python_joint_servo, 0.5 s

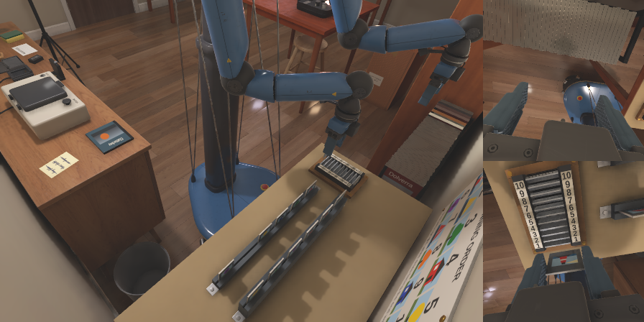R joints -34 5 96 0 -102 34, 401 1 113, 0 0 -100, 0 -100 0, 49. L joints 19 21 91 0 -112 -19, 528 367 205, 0 0 -100, 0 -100 0, 94. Torso joints 803. Base. Camera 626 -699 739, -44 52 -73, 72 69 5
right.servo_j([-0.593, 0.090, 1.682, 0.000, -1.774, 0.591])
right.gripper.move(0.049)
left.servo_j([0.324, 0.369, 1.594, -0.001, -1.963, -0.324])
left.gripper.move(0.094)
torso.move(0.803)
base.move(0.000, 0.000, 0.000)

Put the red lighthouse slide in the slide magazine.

right.servo_j([-0.608, 0.098, 1.635, 0.005, -1.733, 0.608])
right.gripper.move(0.046)
left.servo_j([0.325, 0.369, 1.592, 0.000, -1.962, -0.325])
